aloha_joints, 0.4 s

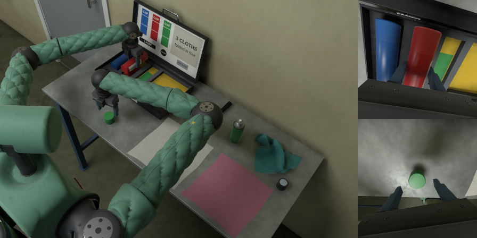R joints 90 -1 -99 103 88 -81 89, 544 294 78, -1 0 -100, 25 -97 0, 80. L joints 70 53 -70 86 78 -93 30, 868 444 68, 0 0 -100, 0 -100 0, 51. Torso joints 664. Base. Camera -34 -569 1317, 49 37 -79, 64 -77 3
[1.229, 0.932, -1.222, 1.496, 1.354, -1.615, 0.520, 0.47, 1.574, -0.009, -1.725, 1.791, 1.534, -1.413, 1.546, 0.73, 0.664, 0.000, 0.000, 0.000]

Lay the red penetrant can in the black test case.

[1.228, 0.930, -1.222, 1.495, 1.353, -1.613, 0.521, 0.40, 1.573, -0.007, -1.726, 1.793, 1.532, -1.411, 1.546, 0.73, 0.664, 0.000, 0.000, 0.000]
